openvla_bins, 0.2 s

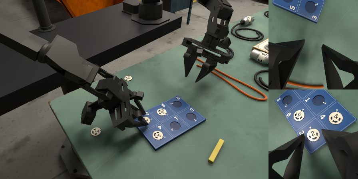R 23 80 550, 60 54 58, 13 65 -75, 38. L 190 -44 636, -26 86 44, -63 -50 59, 38. Camera 444, -2 -75 -66

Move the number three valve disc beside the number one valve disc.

126 128 129 128 125 129 146 128 128 128 128 128 128 148
